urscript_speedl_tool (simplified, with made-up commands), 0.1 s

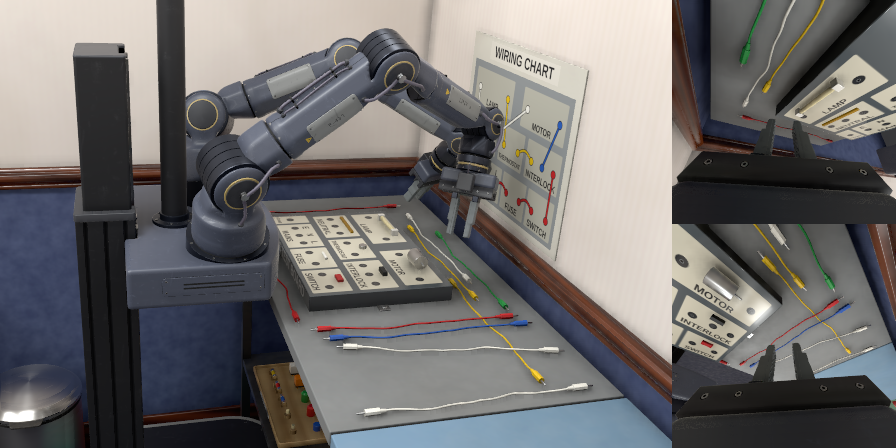R 284 589 1478, -16 92 -37, 92 0 -40, 24. L 226 633 1807, -39 80 45, -76 0 -65, 24. Base. Camera 750, 2 37 93, 100 -6 0

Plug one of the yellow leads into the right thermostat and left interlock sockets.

right: speedl(in_tool([0.050, 0.100, 0.086, -0.22, -0.23, -0.44]), a=5)
right: rq_move(200)
left: speedl(in_tool([0.126, -0.080, 0.089, 0.30, -0.29, 0.38]), a=5)
left: rq_move(199)
set_base([0.000, 0.000, 0.00])
